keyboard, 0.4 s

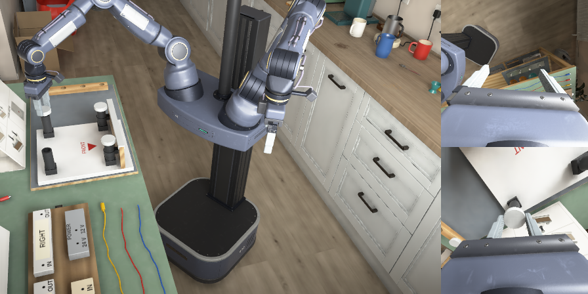R -565 889 1244, 0 100 0, -12 0 -99, 46. L 198 683 908, 0 100 0, -13 0 -99, 110. Base. Camera 1879, 6 63 78, 100 -9 0

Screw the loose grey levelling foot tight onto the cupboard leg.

R> f1 e48 x4
